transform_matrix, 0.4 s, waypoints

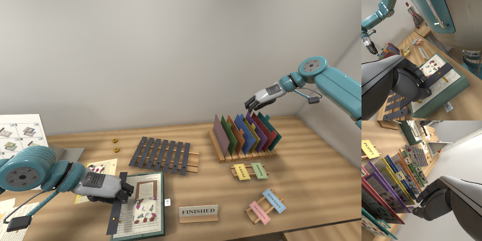R 567 -395 188, 35 -2 -94, -1 100 -2, 13, tips 15 33 125, 21 61 125, 4 61 125. L 292 161 115, -4 -5 -100, 2 100 -5, 20, tips 15 -29 125, 21 -63 126, 4 -64 125. Base. Head -7 44. Camera 156 -10 551, 72 -9 -69, -13 -99 0
right matrix: -0.938 -0.011 0.346 0.567 -0.019 1.000 -0.019 -0.395 -0.345 -0.024 -0.938 0.188; gripper: 0.013; thumb: 0.015 0.033 0.125; index: 0.021 0.061 0.125; middle: 0.004 0.061 0.125
left matrix: -0.999 0.018 -0.037 0.292 0.020 0.998 -0.053 0.161 0.036 -0.053 -0.998 0.115; gripper: 0.020; thumb: 0.015 -0.029 0.125; index: 0.021 -0.063 0.126; middle: 0.004 -0.064 0.125
base: 0.000 0.000 0.000
head: -0.126 0.763

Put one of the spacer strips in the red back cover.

right matrix: -0.941 -0.011 0.337 0.576 -0.018 1.000 -0.018 -0.397 -0.337 -0.023 -0.941 0.164; index: 0.021 0.061 0.126; middle: 0.004 0.060 0.125
left matrix: -0.999 0.018 -0.037 0.292 0.020 0.998 -0.053 0.161 0.036 -0.053 -0.998 0.099; gripper: 0.005; thumb: 0.016 -0.034 0.123; index: 0.021 -0.060 0.125; middle: 0.004 -0.062 0.125
